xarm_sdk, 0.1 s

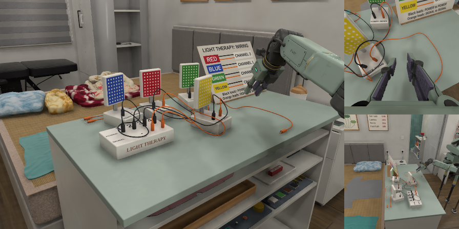R 729 76 997, 59 -26 -76, -38 -92 1, 27. Base. Camera 135 907 1272, 74 -57 -36, -61 -80 1
arm.set_servo_cartesian([729.0, 75.5, 996.7, 178.9, -40.1, -21.6])
arm.set_gripper_position(191)
base.move(0.0, 0.0, 0.0)

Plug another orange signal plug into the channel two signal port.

arm.set_servo_cartesian([721.2, 54.7, 999.2, 179.5, -35.4, -30.5])
base.move(0.0, -0.1, 0.0)
